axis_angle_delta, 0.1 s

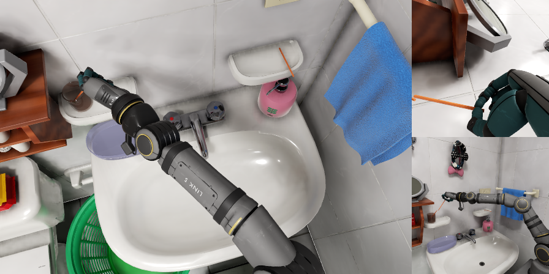R 702 240 387, 86 7 -51, 33 69 64, 0, tips 14 32 90, 16 44 92, 5 37 56. Camera 285 112 966, 36 -9 -93, -27 -96 -1

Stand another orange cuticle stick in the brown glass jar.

position: 1.8 2.7 -0.8; rotation: -0.67 -0.04 0.74 8.8; gripper: 0.0; thumb: 0.0 0.3 -0.1; index: 0.0 -0.3 -0.1; middle: 0.0 0.0 0.0
